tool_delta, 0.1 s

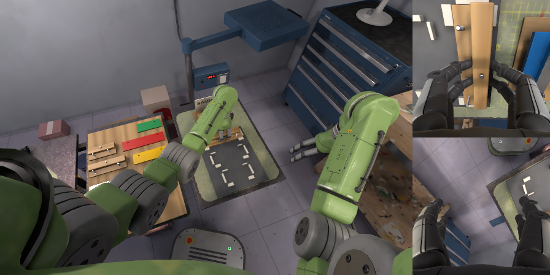R 373 577 273, 0 100 0, -99 0 17, 126, tips 18 -74 147, 18 74 147, -18 74 147, -18 -74 147. L 70 748 487, 0 100 0, -31 0 95, 28, tips 19 22 147, 18 -23 147, -18 -23 147, -18 22 146. Base. Camera 781, 0 85 53, 100 0 0

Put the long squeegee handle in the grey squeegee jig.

R500500500500500500500 L500500498500500500507t500505500i500495500m500495500r500505500 B500500500
